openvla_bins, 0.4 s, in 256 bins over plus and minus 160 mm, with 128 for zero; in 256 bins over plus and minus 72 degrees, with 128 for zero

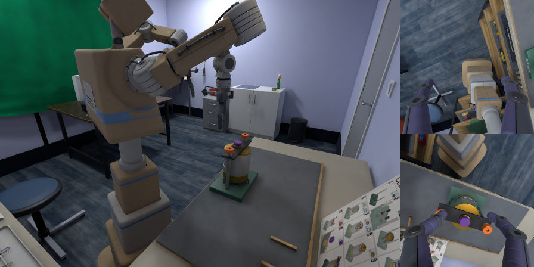R 93 -49 848, 1 92 39, 26 -38 89, 77, tips 0 -47 146, 0 47 147. L -85 -241 1196, 0 92 38, 59 31 -74, 126, tips 0 75 146, 0 -74 147. Base. Camera 590, 0 -92 -38

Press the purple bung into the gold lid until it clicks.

89 108 131 128 128 128 162 128 127 128 128 128 128 128 128 128 128 128 128 255 128 128 128 128 128 128 128 128 128
